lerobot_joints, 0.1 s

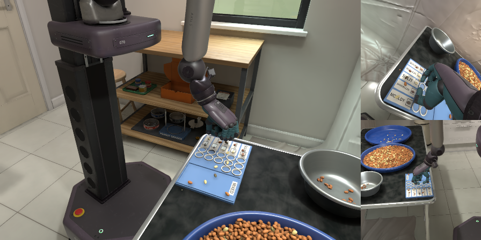R joints -12 65 -6 119 -8 -37 9, 451 65 49, -7 -1 -100, 98 18 -7, 7, tips 17 30 107, 18 62 108, 6 44 74, -10 40 66, -22 39 60. Torso joints 748. Base. Camera 713 -513 486, -50 70 -51, 81 59 1
{"j1.pos": -12.1, "j2.pos": 64.8, "j3.pos": -5.8, "j4.pos": 118.5, "j5.pos": -8.1, "j6.pos": -36.6, "j7.pos": 8.9, "grip.pos": 8, "thumb_x.pos": 17.1, "thumb_y.pos": 30.3, "thumb_z.pos": 106.7, "index_x.pos": 18.2, "index_y.pos": 61.5, "index_z.pos": 108.0, "middle_x.pos": 6.4, "middle_y.pos": 43.7, "middle_z.pos": 74.1, "ring_x.pos": -9.8, "ring_y.pos": 40.0, "ring_z.pos": 65.6, "little_x.pos": -21.7, "little_y.pos": 39.3, "little_z.pos": 59.9, "t1.pos": 748.0, "forward.pos": 0.0, "left.pos": 0.0, "turn_left.pos": 0.0}

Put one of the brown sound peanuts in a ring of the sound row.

{"j1.pos": -15.8, "j2.pos": 66.5, "j3.pos": -6.0, "j4.pos": 118.9, "j5.pos": 1.1, "j6.pos": -38.8, "j7.pos": 10.1, "grip.pos": 7, "thumb_x.pos": 17.1, "thumb_y.pos": 29.3, "thumb_z.pos": 106.7, "index_x.pos": 18.2, "index_y.pos": 60.5, "index_z.pos": 108.0, "middle_x.pos": 6.4, "middle_y.pos": 43.7, "middle_z.pos": 75.1, "ring_x.pos": -9.9, "ring_y.pos": 40.0, "ring_z.pos": 66.7, "little_x.pos": -20.7, "little_y.pos": 39.3, "little_z.pos": 59.9, "t1.pos": 748.0, "forward.pos": 0.0, "left.pos": 0.0, "turn_left.pos": 0.0}
